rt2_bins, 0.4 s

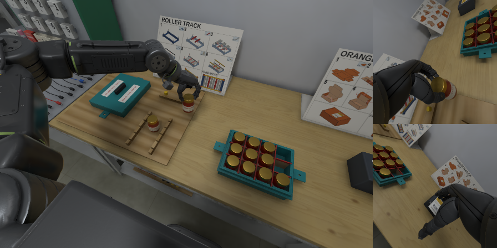R 356 -422 243, 0 0 -100, 97 25 0, 81, tips 13 -10 103, 18 89 104, 3 90 105, -11 90 102, -24 88 86. L 541 197 164, 1 0 -100, -71 71 0, 34, tips 13 -15 104, 20 -61 105, 6 -62 105, -8 -35 49, -18 -33 44. Base. Head 23 52. Camera 121 29 584, 56 24 -79, 39 -92 0

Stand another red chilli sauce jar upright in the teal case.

0 128 128 128 128 128 128 0 128 128 128 128 128 128 128 128 128 128 128 128 128 128 128 112 53 128 128 128 128 196 128 128 128 128 128 128 128 128 128 128 128 127 128 127 127 128 128 128 128 128
